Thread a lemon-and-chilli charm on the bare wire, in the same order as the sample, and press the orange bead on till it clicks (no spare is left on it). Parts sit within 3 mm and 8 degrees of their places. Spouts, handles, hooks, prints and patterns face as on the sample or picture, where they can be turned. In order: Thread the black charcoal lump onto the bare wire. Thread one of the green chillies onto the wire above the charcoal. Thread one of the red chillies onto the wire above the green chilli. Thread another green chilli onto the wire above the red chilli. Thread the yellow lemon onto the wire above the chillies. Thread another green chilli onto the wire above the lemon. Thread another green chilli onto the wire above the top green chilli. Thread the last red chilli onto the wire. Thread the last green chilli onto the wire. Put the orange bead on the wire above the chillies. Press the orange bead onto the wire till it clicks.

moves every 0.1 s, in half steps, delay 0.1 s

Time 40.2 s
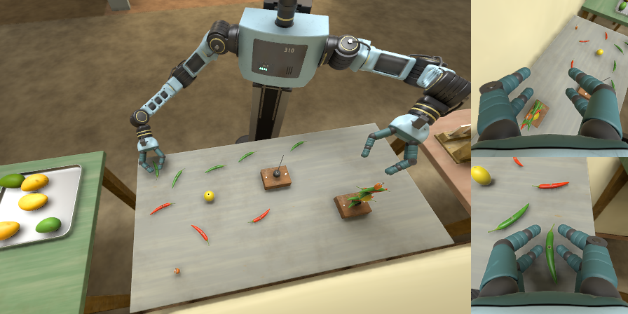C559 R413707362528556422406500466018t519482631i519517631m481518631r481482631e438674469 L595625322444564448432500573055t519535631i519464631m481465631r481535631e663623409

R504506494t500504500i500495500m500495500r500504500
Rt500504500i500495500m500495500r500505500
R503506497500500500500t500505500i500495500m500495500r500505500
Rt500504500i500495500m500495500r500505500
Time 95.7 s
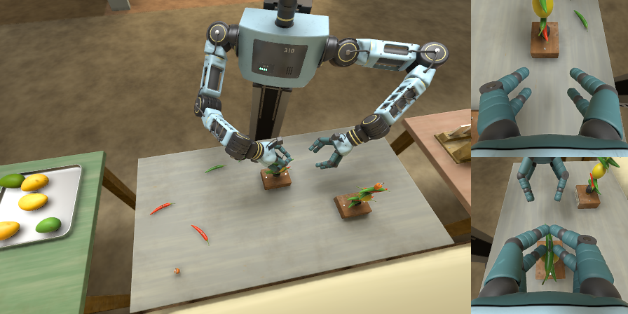C559 R544673352578562513516500401000t519493630i519507630m481513631r481488631e471666410 L581685361433573489483500599051t518533631i519466631m481466631r481534631e667621420

R498494501t500481501i500519501m500513500r500486500 L457488496499496503500t500495500i500505500m500505500r500495500
R488484498m500511500 L451478492499494503500t500495500
R478470494 L446468489498494505500t500496500i500505500m500505500r500495500
R468442485499502498500 L445462486498494505500t500497499i500505499m500504499r500496499
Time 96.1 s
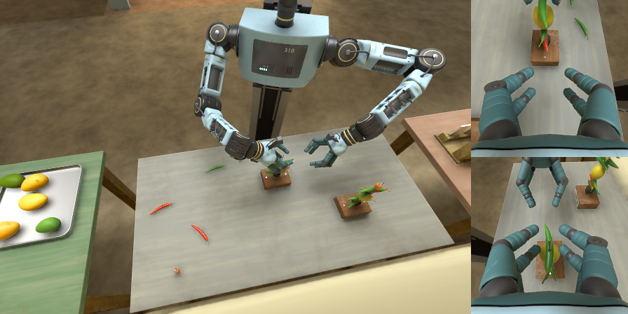C559 R543672351578562513516500401034t519474631i519525631m481525631r481475631e470664409 L574683360432572487481500598041t518528631i519471631m481471631r481530631e666625417

R464416476499504498500 L444458484498494505500t500493499i500510498m500510498r500490498
R467394466499508498500 L446458483500492504500t500499500i500501500m500501500r500499500
R473384461499508498500 L446456483500492504500
R478380457501510497500 L446456483498494505500t500503501i500496501
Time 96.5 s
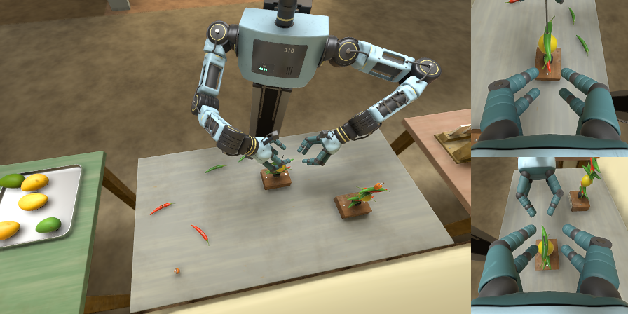C559 R538657346579561510513500401038t519473631i519527631m481527631r481473631e469656403 L564676357430570484477500597032t518524631i519477631m481476630r481524630e663632411

R482378456501510497500 L446456483498494505500e473526455
R484380455499512498500 L446458483498494505500
R483380453499512498500 L444458484498494505500
R478384451499514498500 L441462487498494505500
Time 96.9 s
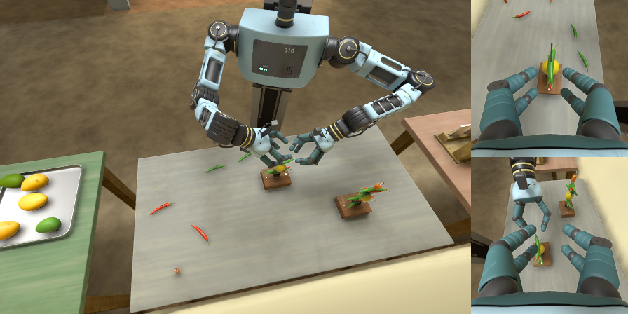C559 R534636338580560506507500400038t519473631i519527631m481527631r481473631e472640397 L555668353429568481474500596037t518527631i519474631m481474631r481527631e658637403

R468394448499516498500 L440464490
R446434451498518501500 L436470491499494503500
R423482458499518503500 L434474492499494503500
R412538473500516504500 L429482496498494505500
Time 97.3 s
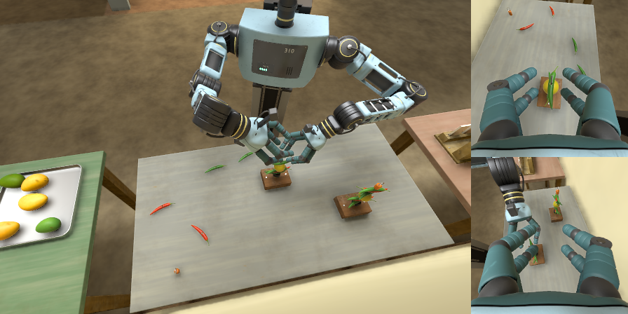C559 R526619328580560498497500400038t519473631i519527631m481527631r481473631e473625395 L543661351429566478470500595037t518527631i519474631m481473631r481527631e650641393

R409576489500512504500 L428488499
R416600501498508505500 L428496503497496503500
R421606506498506505500 L430504509
R426602508500506506500 L429512511499498503500
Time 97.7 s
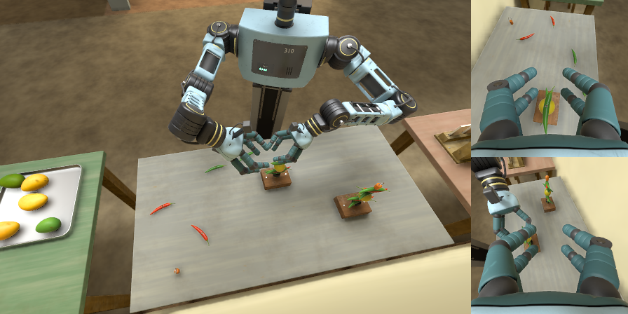C559 R511634326578562492491499400038t519473631i519527631m481527631r481473631e464636398 L530660350428565475468500595037t518527631i519473631m481473631r481527631e640645386

R432590508 L431522515499498503500
R443566504501504504500 L433526516
R457540500 L437530519
R474518500501504502500 L439534520
